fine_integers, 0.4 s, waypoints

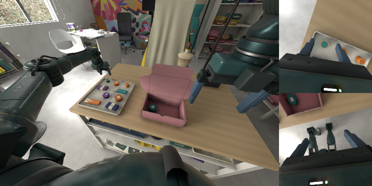R 327 -130 293, 0 0 -100, 0 -100 0, 110. L 677 473 88, 41 6 -91, 16 -99 0, 66. Base. Head 16 42. Camera 110 23 482, 71 20 -67, 27 -96 0
32743,-13014,29344,-31413,8,4,11000,67700,47294,8788,-30309,-2392,-6524,6612,0,0,0,2768,7384

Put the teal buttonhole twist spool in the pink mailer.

32744,-13016,29344,-31412,8,8,11000,67854,47177,4704,-30293,-2423,-6531,5133,-7,-11,-1,2758,7380
